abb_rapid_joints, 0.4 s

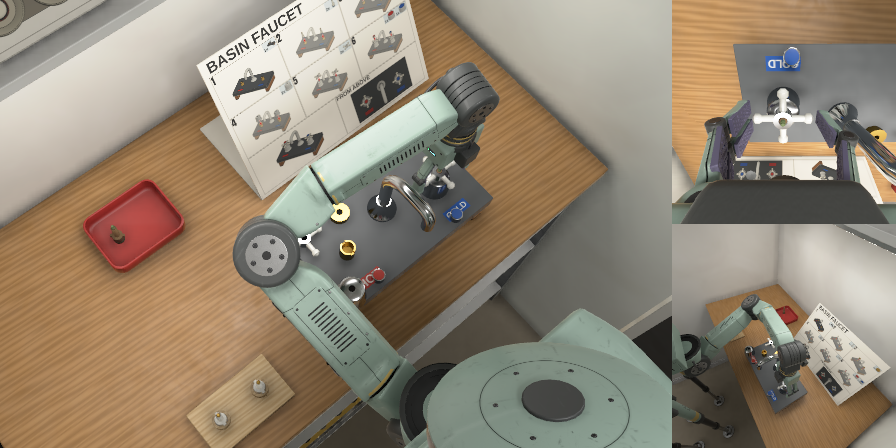R joints -15 110 67 107 63 104 -99, 533 -290 131, 0 0 -100, 0 100 0, 82. Torso joints 578. Base. Camera 222 269 1328, 27 -28 -92, -64 -77 5
MoveAbsJ [-15.3,110.1,67.3,106.9,63.3,104.1,-99.3], vmax, fine, tool0;
g_MoveTo 81.6;
Set_torso [577.7];
Set_base [0.0,0.0,0.0];

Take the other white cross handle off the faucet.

g_MoveTo 61.9;
Set_base [0.1,0.0,0.0];
